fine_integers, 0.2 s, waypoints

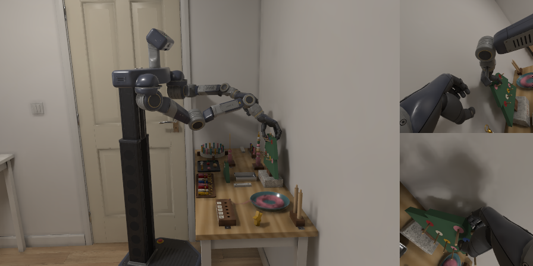R 644 66 239, 11 -41 -91, 95 32 -3, 32, tips 15 23 125, 21 70 126, 4 70 126, -13 70 122, -27 72 109. L 520 259 367, 47 -33 -82, -68 46 -57, 31, tips 15 -23 125, 21 -70 125, 4 -69 125, -13 -70 122, -27 -73 109. Base. Camera 667 -1543 664, -24 94 -24, 97 24 -2
64412,6554,23870,16125,22635,-3986,3156,1483,2342,12470,2118,7023,12552,441,6974,12552,-1284,7050,12173,-2715,7237,10925,51966,25942,36678,-12832,24409,-7736,3133,1512,-2336,12461,2133,-6992,12514,421,-6945,12530,-1276,-7049,12155,-2726,-7252,10899,0,0,0

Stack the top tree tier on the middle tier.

64350,6634,24286,16126,22634,-3985,3151,1475,2293,12466,2115,7031,12550,445,7065,12546,-1281,7058,12169,-2709,7258,10925,51977,25942,36673,-12830,24408,-7730,3167,1517,-2345,12462,2130,-6997,12512,423,-6950,12527,-1269,-6991,12150,-2734,-7267,10900,4,-4,0
